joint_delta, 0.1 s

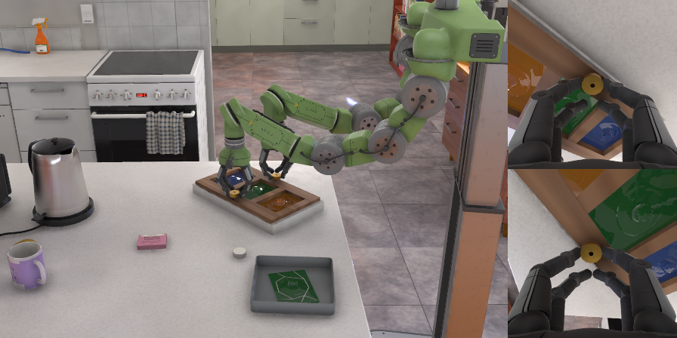R joints -21 -1 65 50 117 151 120, 510 -38 65, 0 0 -100, 95 30 0, 24, tips 19 -21 147, 18 19 147, -18 8 143, -18 -9 143. L joints -10 29 28 57 62 -150 -109, 611 105 63, 0 0 -100, 100 -2 0, 25, tips 19 20 147, 18 -21 147, -18 -15 145, -18 16 145. Torso joints 775. Base. Camera 229 1769 918, 17 -89 -42, -98 -19 -1

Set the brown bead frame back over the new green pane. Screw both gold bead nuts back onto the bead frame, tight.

R496494476548457550741486t500505499i501495499m500506502r500495502 L502492481544542453259485t500493498i500507498m500501500r500499500 B500500500
